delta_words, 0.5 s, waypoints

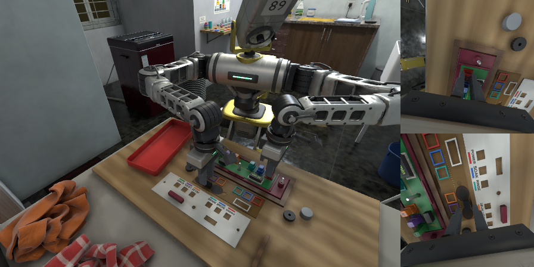R 6 448 389, 0 100 0, -60 0 -80, 26. L 200 451 410, -1 100 -1, -60 -1 -80, 13. Base. Camera 508, -2 60 80, 100 3 0

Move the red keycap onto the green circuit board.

R down 2 near 1 tipaway 0 L right 1 down 1 tipaway 0 close 6 B500500500
